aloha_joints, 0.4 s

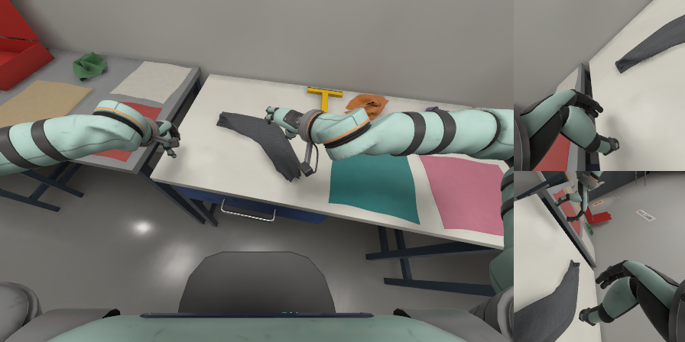R joints 79 63 -70 134 44 -68 70, 485 -59 965, 50 4 -86, 55 76 36, 50, tips 13 8 105, 18 70 105, 3 70 105. L joints 62 78 -55 131 74 -91 105, 475 242 903, 0 0 -100, -100 -10 0, 50, tips 13 -8 104, 18 -71 105, 4 -71 105. Torso joints 202. Base. Head 0 50. Camera 159 0 1306, 50 0 -87, 0 -100 0
[1.073, 1.359, -0.965, 2.290, 1.297, -1.593, 1.839, 0.62, 0.013, -0.008, 0.104, 0.018, -0.071, 0.105, 0.004, -0.071, 0.105, 1.383, 1.096, -1.225, 2.346, 0.761, -1.179, 1.214, 0.62, 0.013, 0.008, 0.105, 0.018, 0.070, 0.105, 0.003, 0.070, 0.105, 0.202, 0.000, 0.000, 0.000, -0.001, 0.873]

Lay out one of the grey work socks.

[1.074, 1.360, -0.965, 2.289, 1.298, -1.593, 1.838, 0.63, 0.013, -0.008, 0.104, 0.018, -0.071, 0.105, 0.004, -0.071, 0.105, 1.278, 1.083, -1.112, 2.387, 1.188, -1.557, 1.629, 0.62, 0.013, 0.007, 0.105, 0.018, 0.070, 0.105, 0.003, 0.070, 0.105, 0.202, 0.000, 0.000, 0.000, 0.000, 0.873]
